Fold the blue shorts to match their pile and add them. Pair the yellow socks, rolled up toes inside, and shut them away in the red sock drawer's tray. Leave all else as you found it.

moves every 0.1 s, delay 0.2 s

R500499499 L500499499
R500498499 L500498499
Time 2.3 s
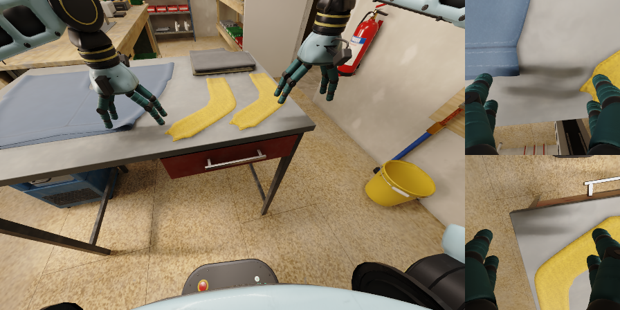C550 R547553347500600500401500489111t519434631i519566631m481566631r481434631e592512286 L435563333500600500599500511111t519566631i519434631m481434631r481566631e396522269 E494550

R500495499e499496501 L500495499e501496501
R500491499e499492501 L500491499e501491501
R500486499e499486501 L500486499e501486501
R500481499e499482501 L500481499e501482501
R500476499e499478501 L500476499e501478501
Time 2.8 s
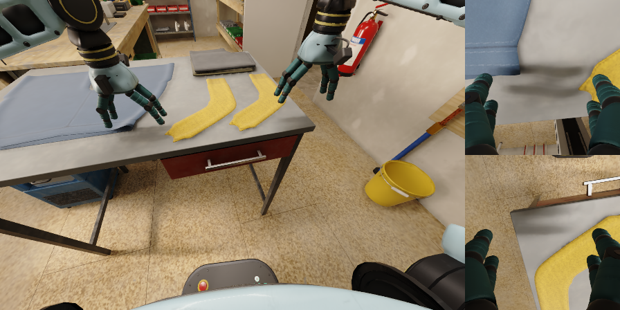C550 R547552347500600500401500489111t519434631i519566631m481566631r481434631e591512285 L435563333500600500599500511111t519566631i519434631m481434631r481566631e396521269 E494550

R500472499e498475501 L500472499e501475501
R500470498e498474501 L500470499e502474501
R500470498e498474501 L500470499e502474501
R500472499e498475501 L500472499e501475501
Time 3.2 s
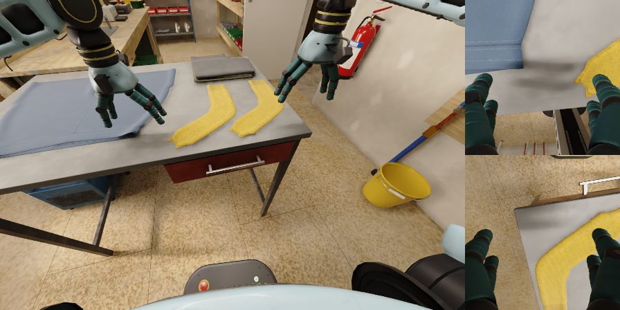C550 R547552347500600500401500489111t519434631i519566631m481566631r481434631e591512286 L435562333500600500599500511111t519566631i519434631m481434631r481566631e396521269 E494550

R500474499e499475501 L500474499e501475501
R500475499e499475501 L500475499e501475501
R500474499e499475501 L500474499e501475501
R500475499e499475501 L501475499e501475501
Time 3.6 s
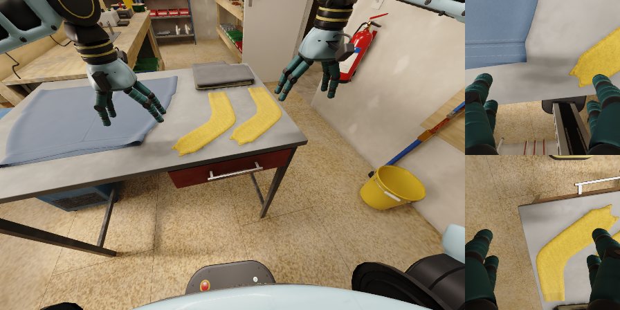C550 R547551347500600500401500489111t519434631i519566631m481566631r481434631e591511285 L435561333500600500599500511111t519566631i519434631m481434631r481566631e396521269 E494550

R500474499e499475501 L501474499e501475501
R500475499e499475501 L500475499e501475501
R500475499e499475501 L500475499e500476501
R500474499e499475501 L500474498e500475501
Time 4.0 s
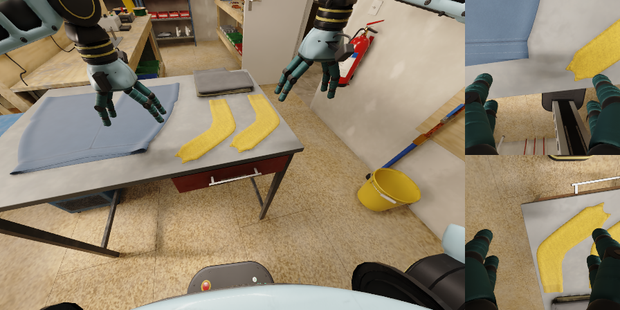C550 R547551347500600500401500489111t519434631i519566631m481566631r481434631e591511285 L435561333500600500599500511111t519566631i519434631m481434631r481566631e397521269 E494550

R500474498e499475501 L500474498e500475501
R500473498e499475501 L500473499e501474501
R500474498e499475501 L500474499e501475501
R500474499e499475501 L500475499e501475501
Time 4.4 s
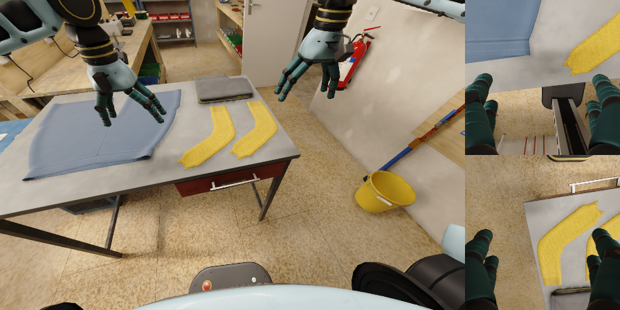C550 R547551347500600500401500489111t519434631i519566631m481566631r481434631e591511285 L435561333500600500599500511111t519566631i519434631m481434631r481566631e396521268 E494550

R500474499e499475501 L500474499e501475501
R500473499e498475501 L500473499e501474501
R500474499e499475501 L500474499e501475501
R501475499e499475501 L500475499e501475501
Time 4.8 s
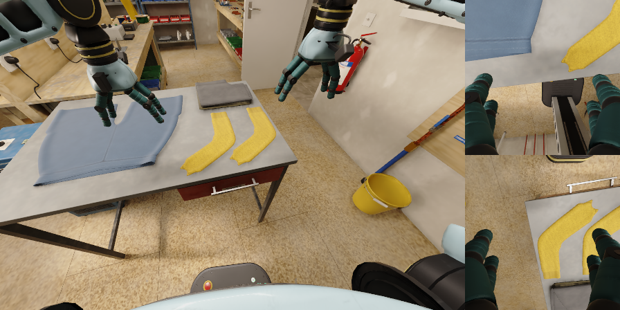C550 R547551347500600500401500489111t519434631i519566631m481566631r481434631e591511285 L435562333500600500599500511111t519566631i519434631m481434631r481566631e396521268 E494550

R501475499e499475501 L500475499e501475501
R500475499e499475501 L500475499e501475501
R500474499e499475501 L500474498e501475501
R500474498e499475502 L500474498e501475501
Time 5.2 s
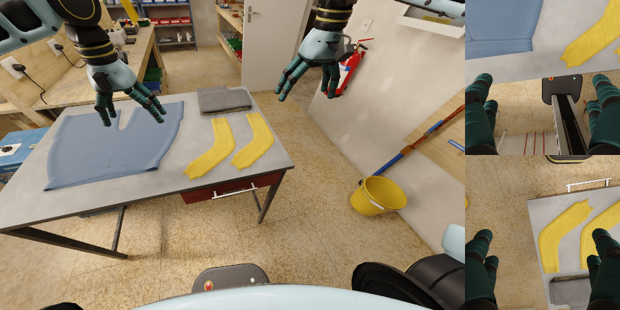C550 R547551347500600500401500489111t519434631i519566631m481566631r481434631e591511285 L435562333500600500599500511111t519566631i519434631m481434631r481566631e396521268 E494550

R500474498e499475501 L500473498e501475502
R500473498e499475501 L501473499e501475502
R500473499e498474501 L501474499e501475502
R500475499e499475502 L500476499e501475501
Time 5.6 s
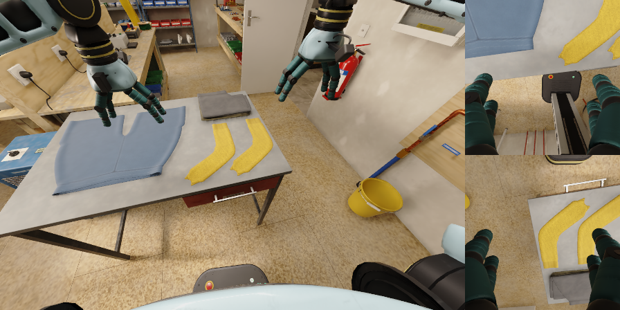C550 R547551347500600500401500489111t519434631i519566631m481566631r481434631e591511285 L435561333500600500599500511111t519566631i519434631m481434631r481566631e396521268 E494550

R500479499e500476502 L500479499e500476501
R500484499e501481502 L500484499e500480501
R500489498e500487501 L500489499e500487501
hold
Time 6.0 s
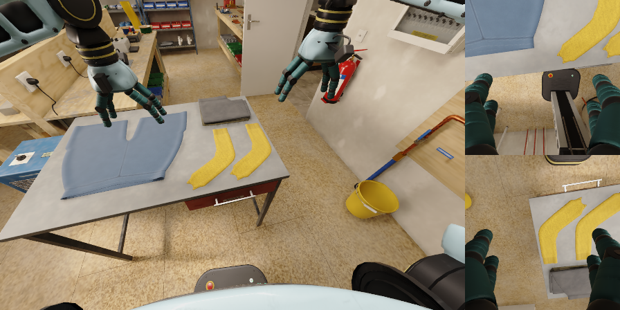C550 R547552347500600500401500489111t519434631i519566631m481566631r481434631e591512285 L435562333500600500599500511111t519566631i519434631m481434631r481566631e396521268 E494550

hold
L500498498
hold
R500499499
hold
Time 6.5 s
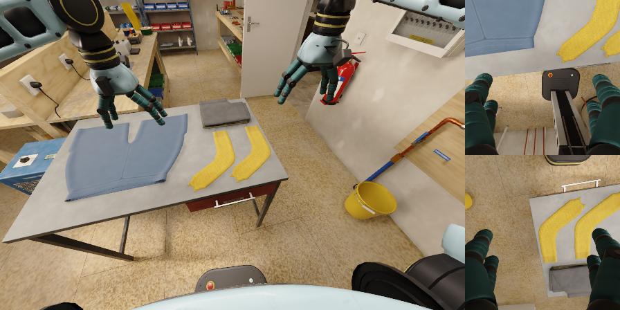C550 R547553347500600500401500489111t519434631i519566631m481566631r481434631e592512285 L435563333500600500599500511111t519566631i519434631m481434631r481566631e396522268 E494550

E502500
E519497
E549491
E579486
E595483
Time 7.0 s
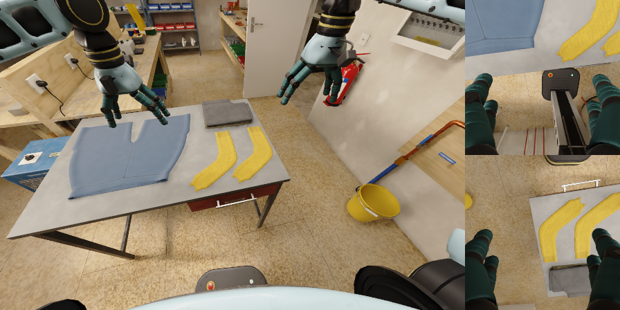C550 R552553345500600500400500492111t519434631i519566631m481566631r481434631e594512282 L439563335500600500600500507111t519566631i519434631m481434631r481566631e398522272 E496550

E589484
E563489
hold
hold
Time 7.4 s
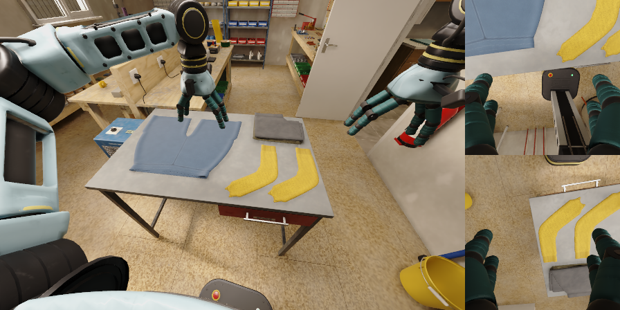C546 R590554317500600500404500529111t519434631i519566631m481566631r481434631e607513243 L482565349500600500596500471111t519566631i519434631m481434631r481566631e420523306 E518546

hold
hold
hold
hold
hold
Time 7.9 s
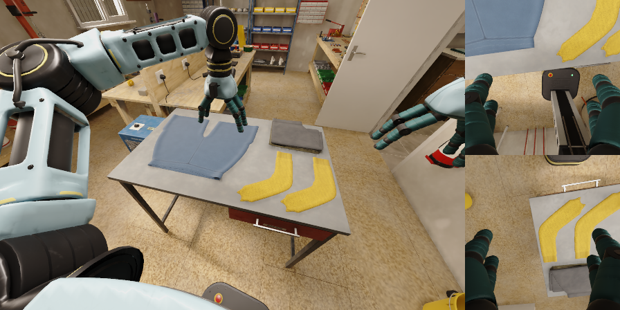C545 R597555310500600500407500537111t519434631i519566631m481566631r481434631e608514235 L492565350500600500593500463111t519566631i519434631m481434631r481566631e427523312 E522545

B502503501
B506509502
B510516503
B515524504
B520531506
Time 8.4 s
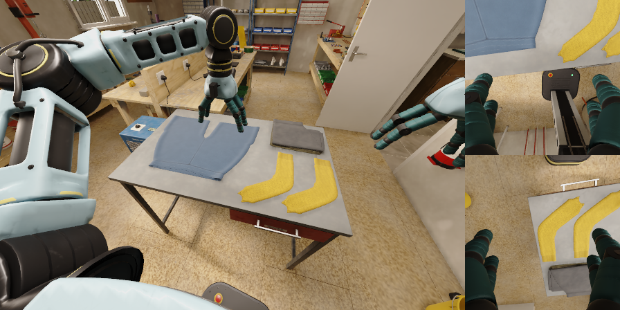C545 R597555310500600500407499537111t519434631i519566631m481566631r481434631e607514235 L492565351500600500593500463111t519566631i519434631m481434631r481566631e427524312 E522545

B524537507
B527543508
B530548509
B532552510
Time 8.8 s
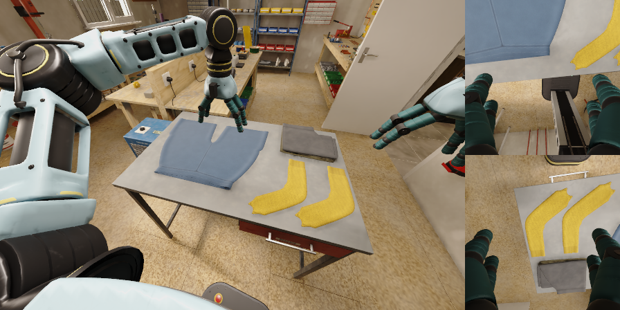C545 R597555310500600500407500537111t519434631i519566631m481566631r481434631e609514233 L492565351500600500593500463111t519566631i519434631m481434631r481566631e428524310 E522545

B534556511
B536559511
B538560511
B538560511
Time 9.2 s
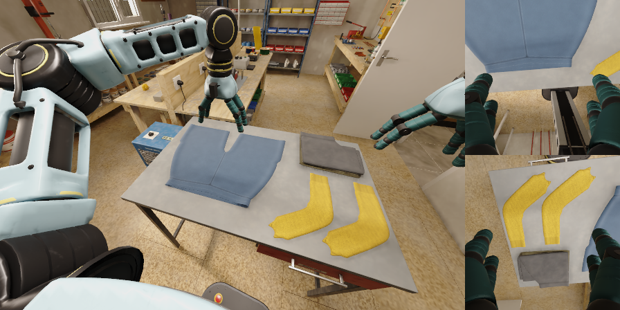C545 R597555310500600500407500537111t519434631i519566631m481566631r481434631e607514235 L492565351500600500593500463111t519566631i519434631m481434631r481566631e427524312 E522545

B538560511
L500499498 B537558511
B535556511
B533553510
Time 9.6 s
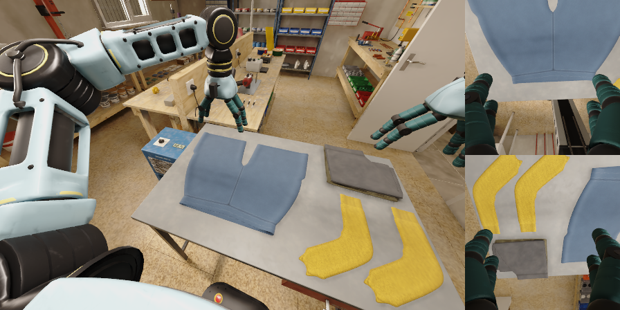C545 R597555310500600500407500537111t519434631i519566631m481566631r481434631e610514231 L492565350500600500593500463111t519566631i519434631m481434631r481566631e429523308 E522545

B530549509
B527543509
B524538508
B520532506
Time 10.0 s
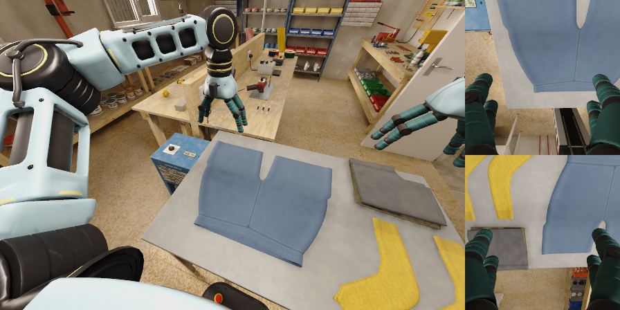C545 R597554310500600500407500537111t519434631i519566631m481566631r481434631e610514231 L492565350500600500593500463111t519566631i519434631m481434631r481566631e429523309 E522545

B516525504
B511517503
B506510502
hold
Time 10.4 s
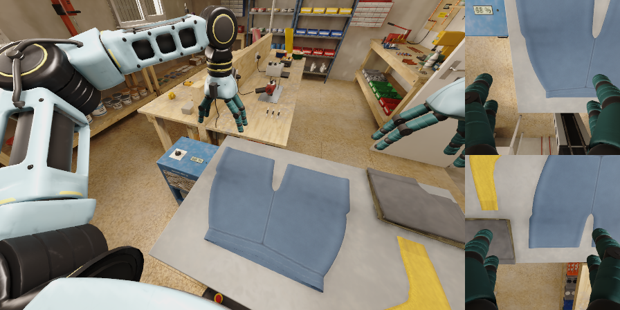C546 R597554309500600500407500537111t519434631i519566631m481566631r481434631e609514233 L492565350500600500593500463111t519566631i519434631m481434631r481566631e428523310 E522545

hold
hold
hold
hold
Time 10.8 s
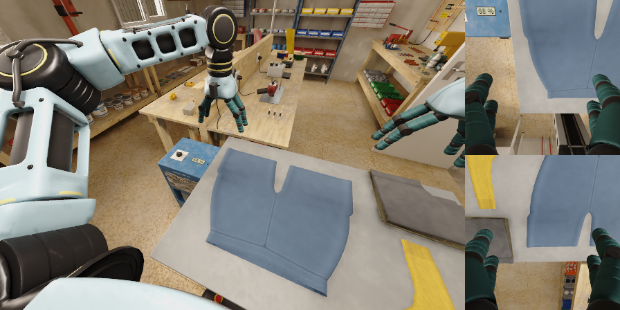C545 R597554310500600500407500537111t519434631i519566631m481566631r481434631e608514235 L492565350500600500593500463111t519566631i519434631m481434631r481566631e427523312 E522545

hold
hold
hold
hold
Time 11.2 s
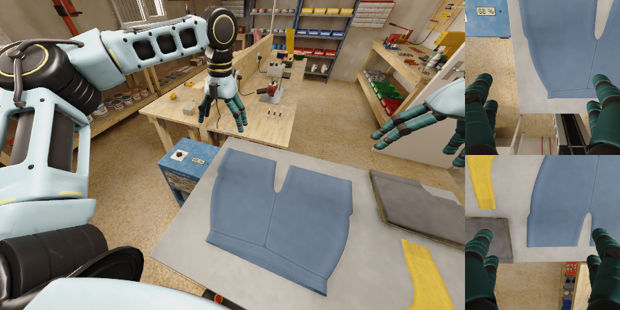C545 R597555310500600500407500537111t519434631i519566631m481566631r481434631e608514235 L492565350500600500593500463111t519566631i519434631m481434631r481566631e427523311 E522545

hold
hold
hold
R499503499e499504502 L499503499e502504501
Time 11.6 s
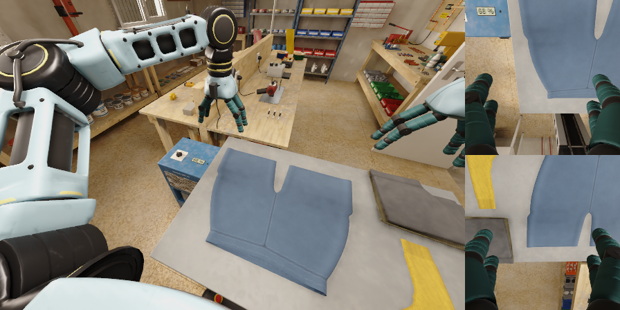C545 R597555310500600500407500537111t519434631i519566631m481566631r481434631e607514235 L492565351500600500593500463111t519566631i519434631m481434631r481566631e427523312 E522545

R499511498e499512502 L499511498e502512501
R500520498e500521502 L499520498e501521501
R500527499e500526502 L500527499e501526501
R500529499e500527502 L500529499e501527501
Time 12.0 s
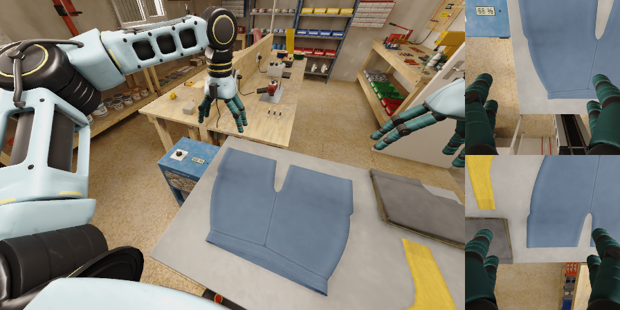C545 R597555310500600500407500537111t519434631i519566631m481566631r481434631e608513235 L492565350500600500593500463111t519566631i519434631m481434631r481566631e427523312 E522545

R500526499e500526502 L500526499e502526501
R499519498e498523502 L499519499e502522500
Le502514500
hold
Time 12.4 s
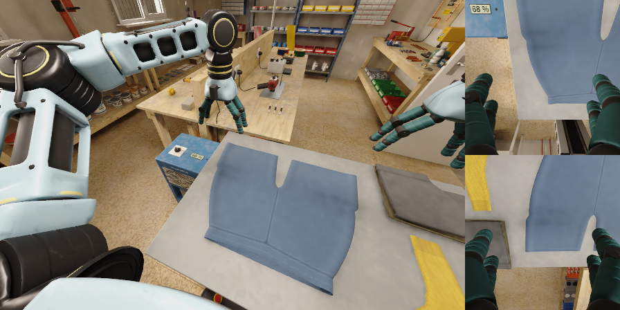C545 R597556310500600500407500537111t519434631i519566631m481566631r481434631e608513235 L492566350500600500593500463111t519566631i519434631m481434631r481566631e427523312 E522545

hold
R500500499
L500500499
hold
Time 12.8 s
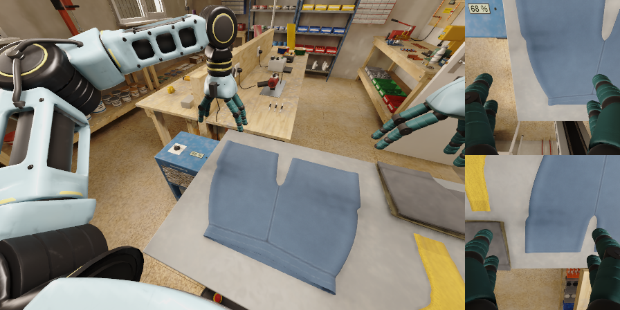C545 R597554310500600500407500537111t519434631i519566631m481566631r481434631e608514235 L492565351500600500593500463111t519566631i519434631m481434631r481566631e427523312 E522545

E496502
E477510
E449523
E425534
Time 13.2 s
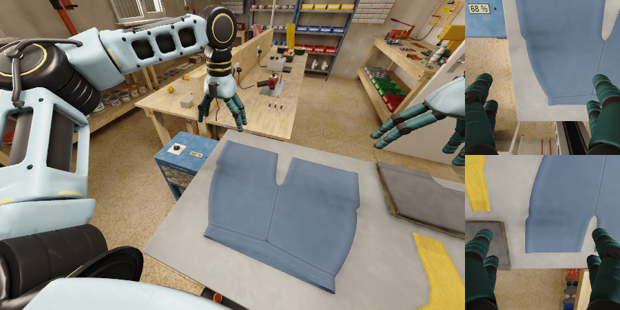C546 R596554311500600500407500536111t519434631i519566631m481566631r481434631e607514236 L491565350500600500593500464111t519566631i519434631m481434631r481566631e426523311 E522545

E420537
E437528
hold
hold
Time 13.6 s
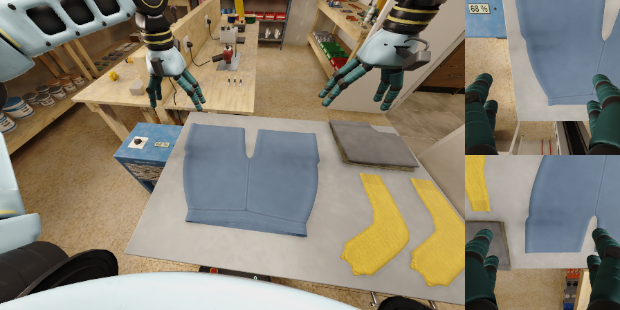C553 R569551336500600500400500508111t519434631i519566631m481566631r481434631e601511268 L456562344500600500600500492111t519566631i519434631m481434631r481566631e405521288 E505553

hold
hold
hold
hold
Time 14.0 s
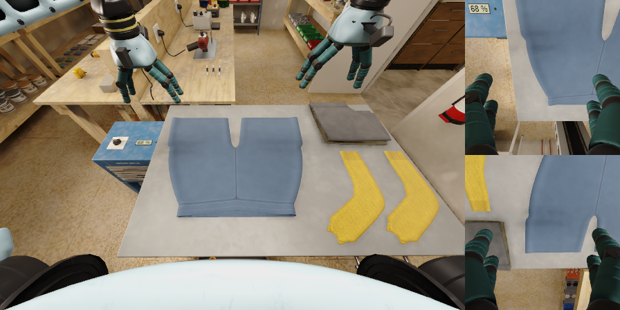C555 R559551343500600500400500499111t519434631i519566631m481566631r481434631e597510277 L446561341500600500600500501111t519566631i519434631m481434631r481566631e401520280 E500555

R499500498t500501500i500499500m500499500r500501500 L500500499t500499500i500501500m500501500r500499500
R495502497t500512500i500488500m500488500r500512500 L499501502t500488500i500512500m500512500r500488500
R490505495499500500500 L498503505501500500500
R485507494t500511499i500489499m500489499r500511499 L496504508502500500500t500489500i500511500m500511500r500489500
R483508493498500500500t500511499i500490499m500490499r500510499 L496505509t500489500i500511500m500511500r500489500
R481509492t500512500i500489500m500489500r500511500 L496506510502500500500t500489500i500511500m500511500r500489500
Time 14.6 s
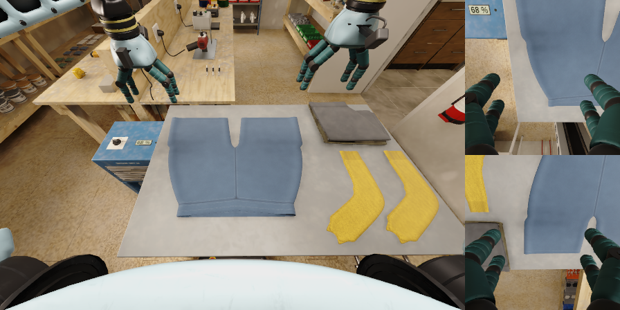C555 R557552342500600499400500499094t519445631i519556632m481556632r481444632e597510277 L446562342500600500600500501094t519555631i519444631m481444631r481556631e401520281 E500555

R479510492498500500500t500513500i500488500m500488500r500512500 L496507511503500500500t500489500i500511500m500511500r500489500
R477512490498500500500t500513500i500488500m500488500r500512500 L495508513503500500500t500489500i500511500m500511500r500489500
R474514489498500500500t500505500i500488500m500488500r500512500 L494509514503500500500t500490500i500511500m500511500r500489500
R470516487497500500500t500505500i500495500m500495500r500505500 L494511516503500500500t500496500i500509500m500509500r500491500
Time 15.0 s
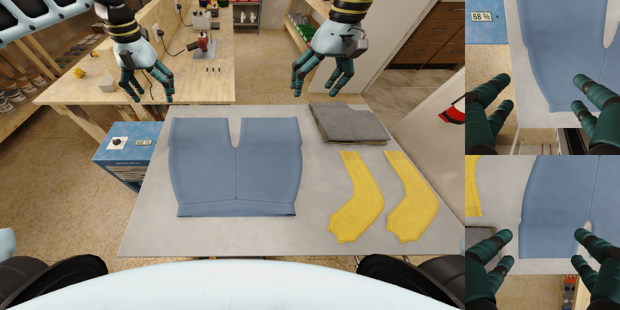C555 R549556339500600497400500499063t519462631i519541631m481541631r481459631e594510279 L444565347500600503600500501066t519540631i519458632m481458632r481542632e402522282 E500555

R467518487497500501500i500495500m500495500r500505500 L493513518504500500500t500496500i500504500m500504500r500496500
R464520485497500501500t500508499i500490499m500490499r500510499 L493514520505500500500t500497499i500503499m500503499r500497499
R462522483497500501500t500501500i500498500m500498500r500502500 L492516521505500500500t500489498i500514497m500514497r500486497
R458524480496500500500 L492518522505500500500t500496499i500507499m500507499r500493499
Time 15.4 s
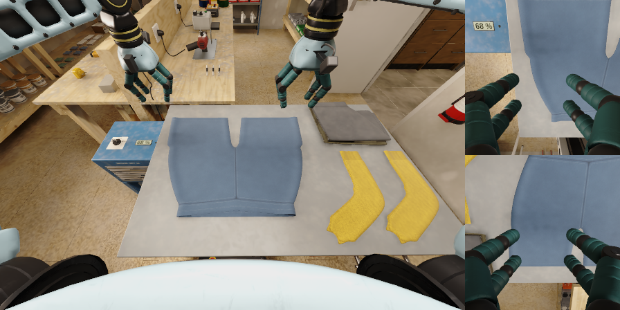C555 R540561335501600494400500499052t519467631i519535631m481535631r481465631e591510281 L442568352500600506600500501053t519534631i519465632m481465632r481535632e402523283 E500555

R456526479496500501500 L492520523505500500500t500502500i500498500m500498500r500502500
R454529478495500501500 L492522524506500500500i500494501m500494501r500506501e506508508
R452530477495500501500 L492523524506500500500t500504501
R451532475495499501500 L492524524507500501500
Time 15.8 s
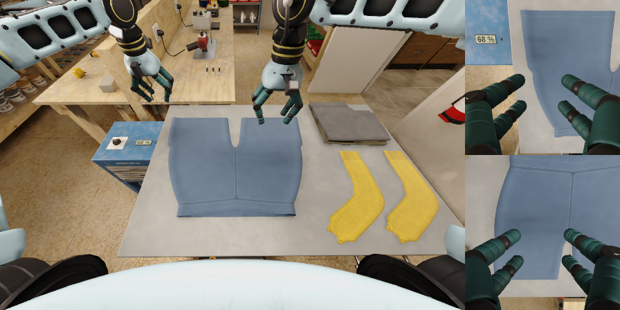C555 R525570329501599490400501499049t519467631i519533631m481533631r481467631e585510285 L439575361500599511600500501044t519531630i519470630m481470630r481530630e404526286 E500555

R450532474495499501500 L492526523507500500500
R450533473495500501500e462509514 L493527523507499500500
R451534473495500501500 L493528522507499500500
R453534473496500501500 L495528520507500500500
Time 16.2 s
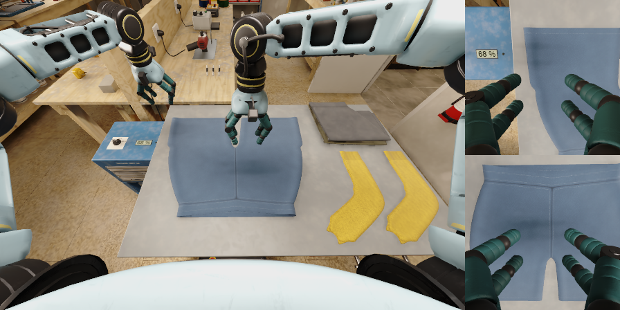C555 R508582320501599483400501498050t519467631i519533631m481533631r481467631e574513291 L436584370500598518600500501049t519533631i519468631m481468631r481532631e406530289 E500555

R454533473497500501500 L495528518506500500500
R457533473 L496527517506500500500
R459532473499500501500 L497527515505500501500
R462531474499500501500 L498526513504500501500
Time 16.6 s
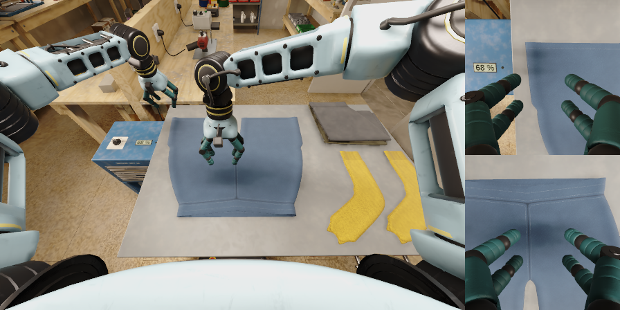C555 R491593311501598478400501498050t519467631i519533631m481533631r481467631e560516295 L434594377500597524600499502049t519533631i519468631m481467631r481532631e408535291 E500555

R465529475 L498526512504500500500e510512508
R468526477499500501500 L498524511504500500500
R471524478499500501500 L499523509
R474522480 L499520507503500500500
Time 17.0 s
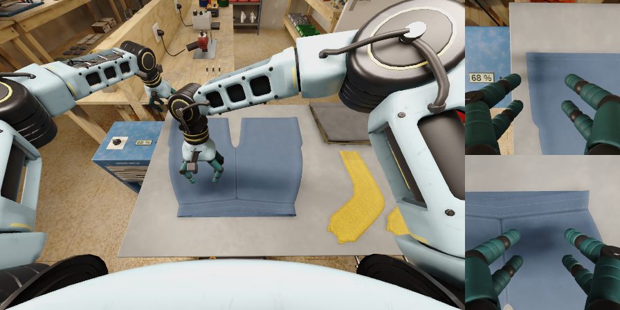C555 R478604302502597477400501498050t519467631i519533631m481533631r481467631e547522296 L433604383500596529600500502049t519533631i519467631m481467631r481533631e410540294 E500555

R478520482499500501500 L499519506503500500500
R481518484 L500516505
R483516485 L500515504502500501500
R485514487 L500513503502500501500
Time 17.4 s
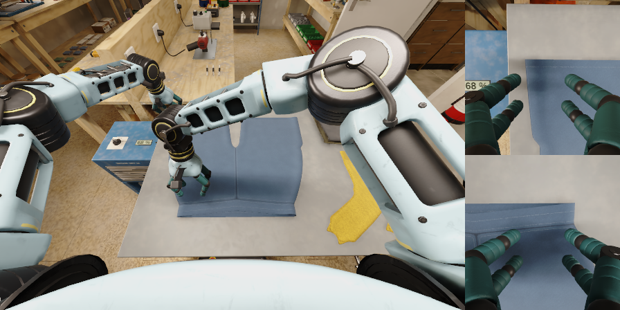C555 R468612295501597475400501498050t519467631i519533631m481533631r481467631e538527296 L432611386500595532600500502049t519533631i519467631m481467631r481533631e412544295 E500555

R487512488500500501500 L500512503502500500500
R488511490 L501510502
R490510490 L501509501501500500500
R494506493 L501505500
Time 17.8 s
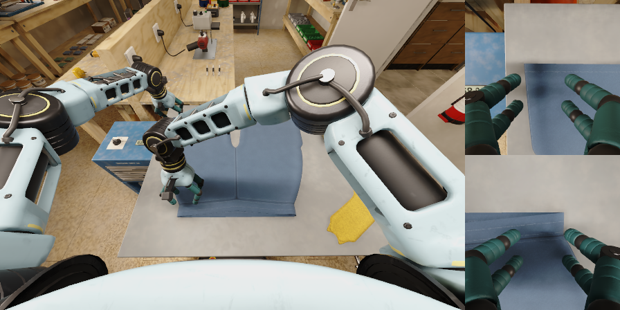C555 R462618290501597474400501498050t519467631i519533631m481533631r481467631e531532294 L432617388500594533600500501049t519533631i519467631m481467631r481533631e414548296 E500555

L501502500
L501500499
hold
hold
